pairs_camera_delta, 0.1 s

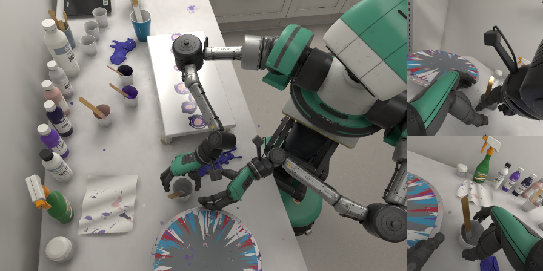R -67 161 882, -7 73 68, -100 -5 -5, 76, tips 15 1 124, 23 92 125, 6 92 125, -10 41 65, -21 39 60. L 9 150 840, -90 9 43, 22 -75 62, 83, tips 15 2 124, 21 -96 125, 5 -96 125, -7 -97 122, -23 -98 105. Camera 901, 7 -52 -85

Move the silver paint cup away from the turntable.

R: position x=+0 y=+1 z=+0 rotation rx=+0.1 ry=+0.1 rz=+0.0 grip=-9 thumb thumb_x=+0 thumb_y=+5 thumb_z=+0 index index_x=+0 index_y=-5 index_z=+0 middle middle_x=+0 middle_y=-5 middle_z=+0 ring ring_x=+0 ring_y=+0 ring_z=+0 little little_x=+0 little_y=+0 little_z=+0 | L: position x=+1 y=+0 z=-1 rotation rx=+1.2 ry=+0.1 rz=-0.2 grip=-1 thumb thumb_x=+0 thumb_y=+0 thumb_z=+1 index index_x=+0 index_y=+0 index_z=+0 middle middle_x=-1 middle_y=+0 middle_z=+0 ring ring_x=+0 ring_y=+0 ring_z=-1 little little_x=-8 little_y=-2 little_z=-2
